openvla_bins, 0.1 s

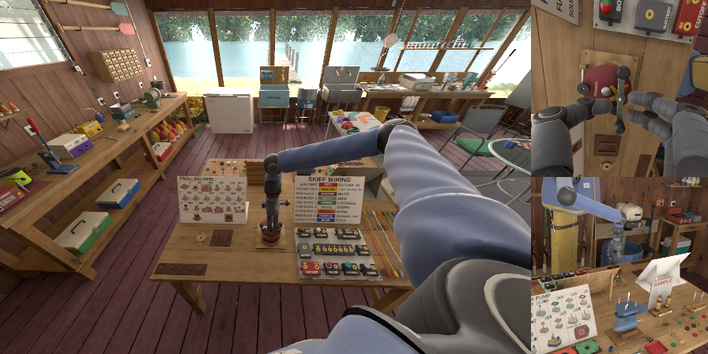R 32 242 930, 0 80 60, 4 60 -80, 21, tips 0 -22 159, 15 21 160, -15 21 160. Base. Camera 933, 0 -77 -63

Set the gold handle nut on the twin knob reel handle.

130 121 133 128 132 131 40 128 128 128 128 128 128 128 128 128 128 128 128
